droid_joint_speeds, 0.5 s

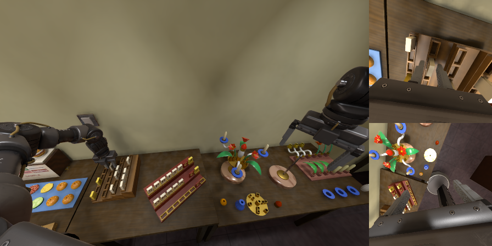R joints 143 37 -128 118 -68 34 -159, 450 -290 467, 0 0 -100, -59 -80 0, 110. L joints 79 61 -117 76 -53 4 128, 460 567 76, 0 0 -100, 36 -93 0, 31. Torso joints 916. Camera 134 20 773, 76 17 -62, 22 -97 0

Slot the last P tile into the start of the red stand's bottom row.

[0.00, 0.00, 0.00, 0.00, 0.00, 0.00, 0.00, 0.00, 0.00, 0.00, 0.00, 0.01, 0.01, -0.01, 0.00, 1.00, 0.000]
